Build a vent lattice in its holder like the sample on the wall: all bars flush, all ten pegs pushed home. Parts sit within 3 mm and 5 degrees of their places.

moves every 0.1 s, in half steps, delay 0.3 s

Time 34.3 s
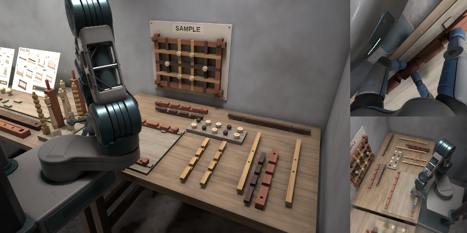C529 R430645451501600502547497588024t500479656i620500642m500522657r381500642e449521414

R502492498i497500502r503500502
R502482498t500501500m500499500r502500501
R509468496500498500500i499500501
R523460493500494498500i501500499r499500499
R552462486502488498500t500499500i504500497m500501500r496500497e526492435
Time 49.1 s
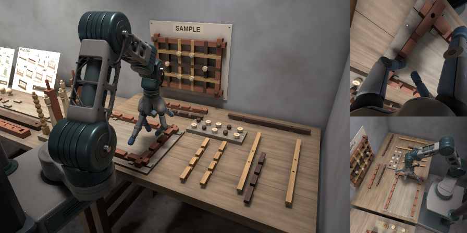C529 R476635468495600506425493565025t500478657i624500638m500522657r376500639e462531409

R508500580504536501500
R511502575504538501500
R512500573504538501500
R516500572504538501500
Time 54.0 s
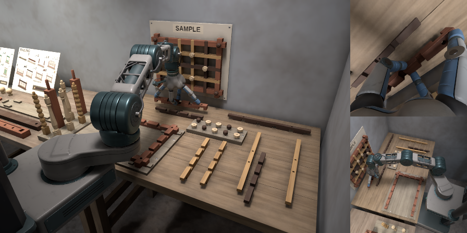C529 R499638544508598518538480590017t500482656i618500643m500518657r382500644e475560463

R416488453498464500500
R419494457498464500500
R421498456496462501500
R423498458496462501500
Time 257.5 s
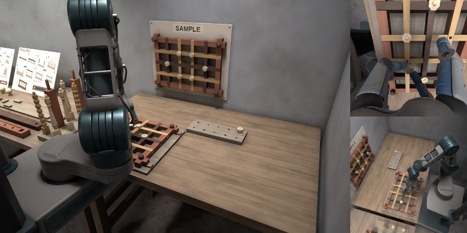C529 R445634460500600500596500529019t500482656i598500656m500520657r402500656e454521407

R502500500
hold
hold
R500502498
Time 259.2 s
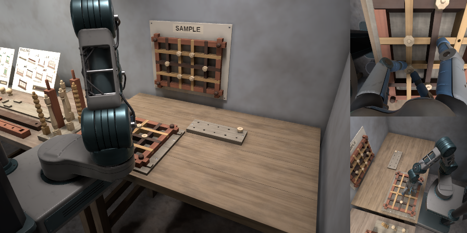C529 R445640460500600500596500529019t500482656i597500656m500520657r403500656e453522411

Rt500516492m500472483
R500502500
Rt500518490m500470481
Rt500519490m500469480
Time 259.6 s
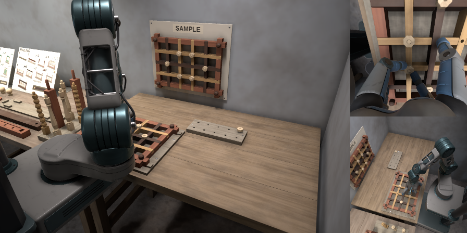C529 R445641460500600500596500529019t500482657i597500656m500519656r403500656e453523412

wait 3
R500500500t500510495m500483491
Rt500500499m500501500
Rt500498500m500502500
Rt500496500m500504500
hold
Rt500497500i502500499m500502500r498500499
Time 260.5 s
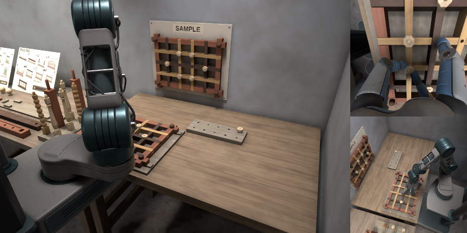C529 R445641460500600500596500529021t500480657i597500656m500521657r403500656e453523412

Rt500498500i503500498r496500498
Rr496500498
Rt500499500i508500496r492500496
Rt500499500i512500494m500501500r485500491
Ri518500489m500502501r486500491
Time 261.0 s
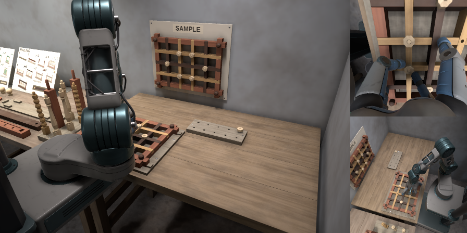C529 R445641460500600500596500529029t500476657i599500654m500524657r400500654e453523412

Rt500499501r484500489
Ri513500490r489500492
R500496500i508500493r492500494
R500488500i506500495
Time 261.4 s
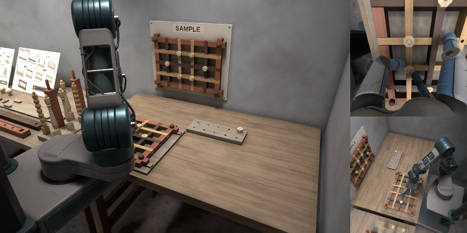C529 R445641460500600500596500529031t500475657i615500646m500525657r386500645e453523412

R506476501r496500497
R515466503
R536468506
R566478510
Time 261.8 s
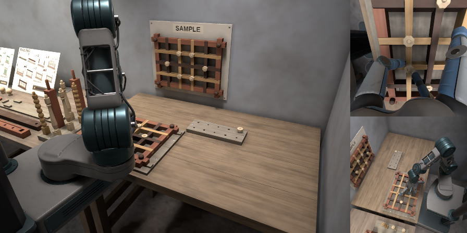C529 R445639460500600500596500529032t500474658i623500639m500525657r378500639e454522410

R591488513
R602492514
R606496515
R606500517
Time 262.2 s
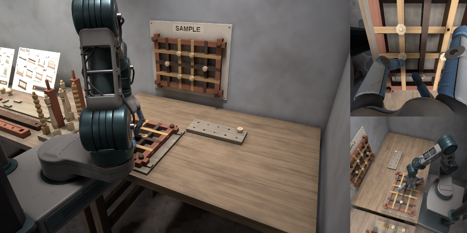C529 R458634462500600500596500529032t500474658i624500638m500525657r376500638e458521407

R606500515
R604500516
R604500516e541524520
R606500517
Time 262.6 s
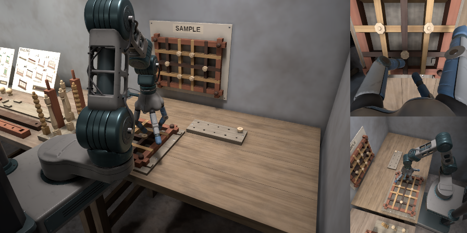C529 R481633465499600500596501529032t500474658i624500638m500525657r376500638e465523410

R606500515
R604500518
R606500517
R606500515
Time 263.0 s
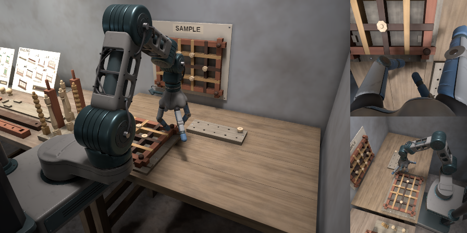C529 R503633468499600500596501529032t500474658i624500638m500525657r376500638e475528415

R606502515
R604500516
R604500516
R604500518
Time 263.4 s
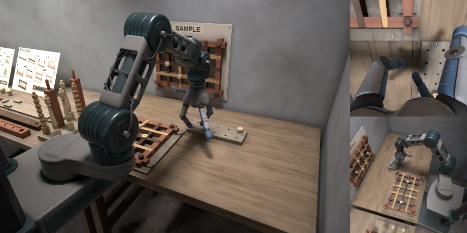C529 R526633471499600500596501529032t500474658i624500638m500525657r376500638e487535421

R604504518
R600506517e554560531
R591508515
R578510511
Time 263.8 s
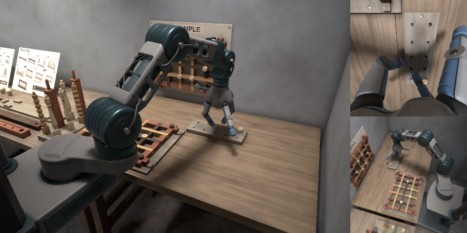C529 R549633475499600500596501529032t500474658i624500638m500525657r376500638e499544429

R557516510
R537524508
R519522504
hold
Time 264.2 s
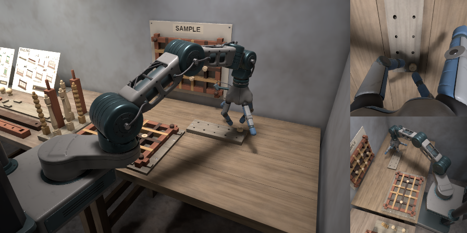C529 R565636477499600500596501529032t500474658i624500638m500525657r376500638e509556435

hold
hold
hold
R500514500
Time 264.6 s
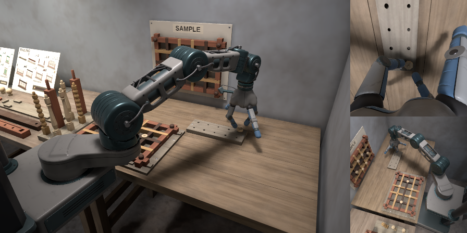C529 R568638477500600500596500529032t500474658i624500638m500525657r376500638e510559436

R500526500
R500528502
R500520502
hold
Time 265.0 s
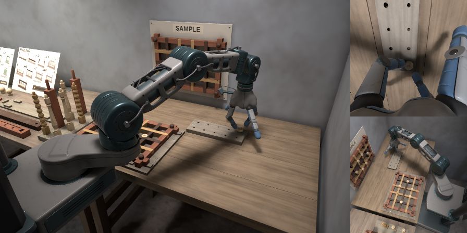C529 R568641477500600500596500529032t500474658i624500638m500525657r376500638e511560436

hold
R500500498
Rt500506500m500495500
R500500500
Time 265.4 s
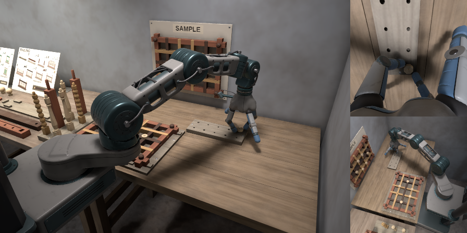C529 R568644478500600500596500529032t500474658i624500638m500525657r376500638e511562437

Rt500506500m500495500
Rt500502499m500498499
Rt500509495i497500502m500487493r502500502
Rt500514492i493500506m500478488r506500505
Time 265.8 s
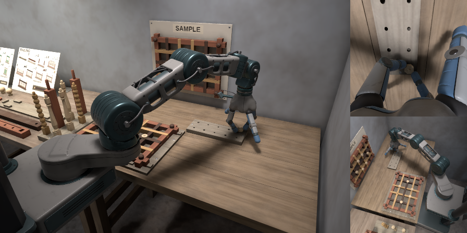C529 R568644477500600500596500529023t500480658i624500638m500522658r376500638e511561437

Rt500510495m500484492r507500506
Rt500511495i493500505m500481491r507500506
Rt500513494i493500505m500479489r507500505
Rt500513493i493500505m500478488r507500505
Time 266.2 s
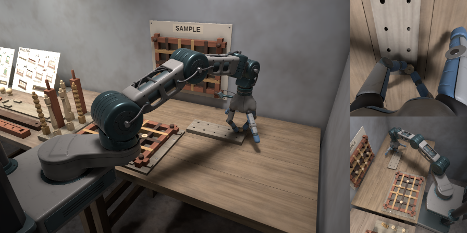C529 R568644477500600500596500529019t500482656i619500643m500520657r380500642e511561437

Rt500514493i493500505m500478488r507500505
R500496500i493500505r507500505
R498476500i493500504m500477487r507500505
R492456502t500515492i493500504m500476486r507500504
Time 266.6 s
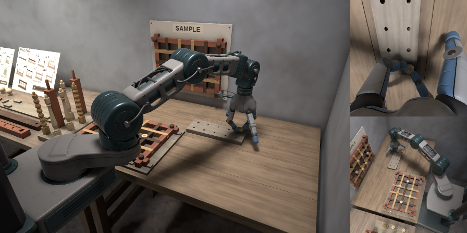C529 R568644477500600500596500529019t500482656i611500648m500520657r388500648e511561437

R464446506i493500504
R434452508i493500504m500475486e459442480
R408466512t500516492i494500503m500474485r504500502e448442477
R396480513t500518490m500471482r504500502
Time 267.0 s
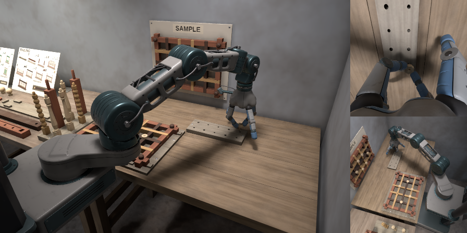C529 R565636478500600500596500529019t500482656i603500653m500520656r396500653e508556435

R390490514t500520488m500468479r504500502
R389496515t500521488m500467478r503500501
R389500515r503500501
R390500514t500521488m500466477
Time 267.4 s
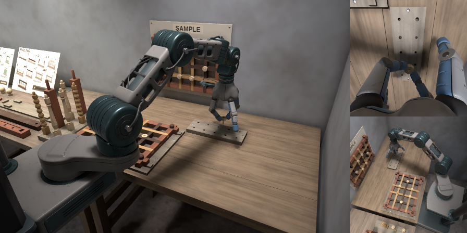C529 R544631481501600500596499529018t500482656i597500656m500519656r400500655e496543431

R390500514
R390500514e451478492
R391500516e454486494
R391498516
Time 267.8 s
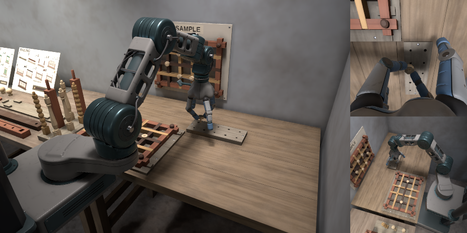C529 R520631484501600500596499529018t500482656i597500656m500519656r403500656e484535429

R390498514
R390500514
R391500516
R391500516
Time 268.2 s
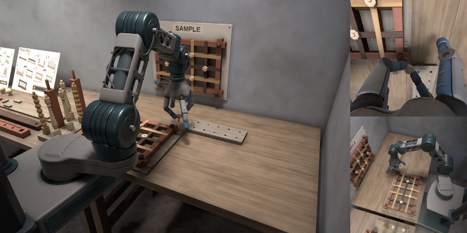C529 R497631488501600500596499529018t500482656i597500656m500519656r403500656e474531428

R390500514
R390500514
R392502514
R399504514
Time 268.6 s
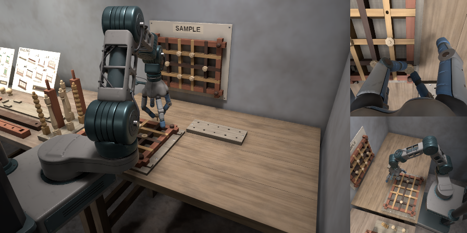C529 R473631491500600500596500529018t500482656i597500656m500519656r403500656e465528430

R410506512e467508518
R425506511e472510512
R444512508
R464516506
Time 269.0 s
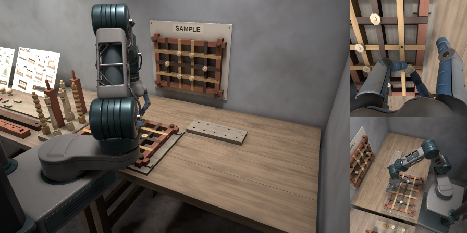C529 R452632494500600500596500529018t500482656i597500656m500519656r403500656e457528433

R484512502
hold
hold
hold
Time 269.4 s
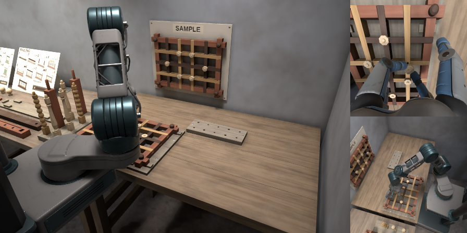C529 R443635495500600500596500529018t500482656i597500656m500519656r403500656e453530436

hold
R500504500
R502508498
R502508498
R500506498
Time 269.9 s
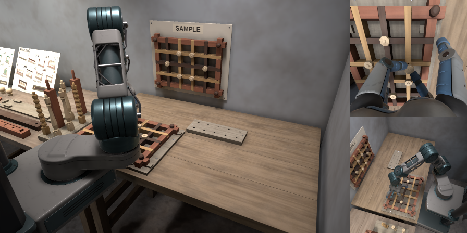C529 R443635495500600500596500529018t500482656i597500656m500519656r403500656e453530436

R500508498
R500510500
R502510500
R500510500
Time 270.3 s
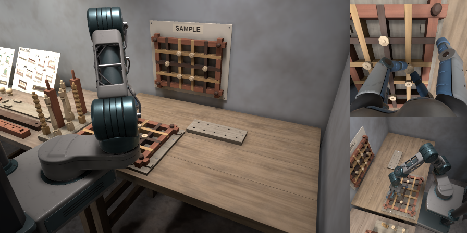C529 R443637495500600500596500529018t500482656i597500656m500519656r403500656e453530436

R500512500
R500512500
R502512500
R502510500
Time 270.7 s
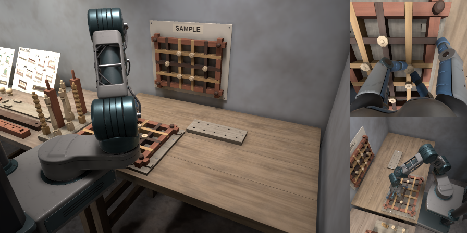C529 R443639495500600500596500529018t500482656i597500656m500519656r403500656e453531437

R500510500
R500508500
R500506500
hold
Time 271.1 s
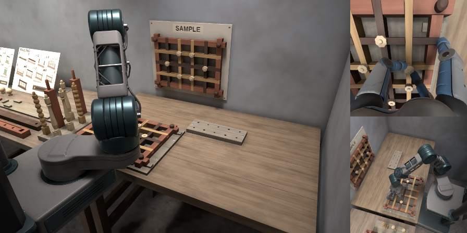C529 R443641494500600500596500529018t500482656i597500656m500519656r403500656e453532438

Rt500520489m500465476
hold
hold
hold
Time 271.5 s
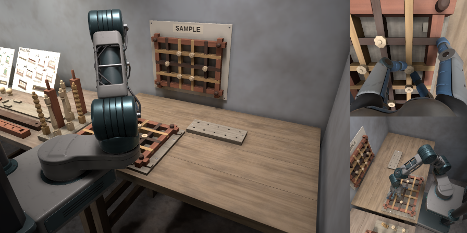C529 R443642494500600500596500529018t500482656i597500656m500519656r402500656e453532438

R500502502t500516492m500473483
Rt500505497m500490495
Rt500499500m500501500
R500502500t500497500m500503500
Rt500497500m500504500
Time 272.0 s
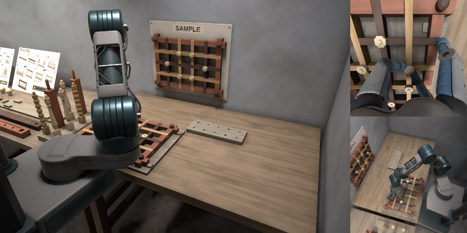C529 R443641494500600500596500529019t500481656i597500656m500519656r402500656e453532438

hold
hold
R500500500
hold
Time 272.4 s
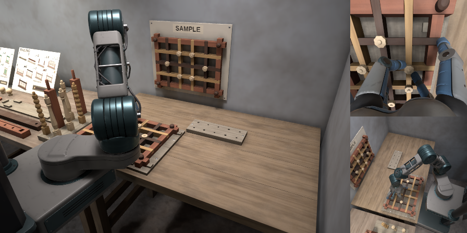C529 R443642494500600500596500529026t500478656i597500656m500523656r402500655e453532438

hold
R500492500
R500480500t500495500i506500497m500504500r495500497
R500462500i515500491m500505501r486500492
R500446500t500495501i518500489m500505501r485500491
R500426500t500497501i517500488r481500488
